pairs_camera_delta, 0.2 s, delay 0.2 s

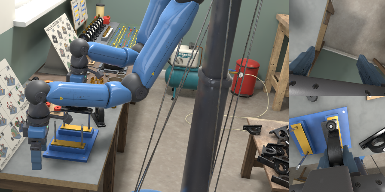R -268 20 1544, -9 91 41, 8 -40 91, 27. L -333 192 1211, -9 91 41, 9 42 -90, 94. Base. Camera 832, 9 -91 -41

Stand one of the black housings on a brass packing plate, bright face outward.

R: position x=-2 y=+26 z=+12 rotation rx=+0.0 ry=+0.0 rz=+0.1 grip=-27 | L: position x=+1 y=+0 z=+0 | base forward=+0 left=+0 turn_left=+0.0
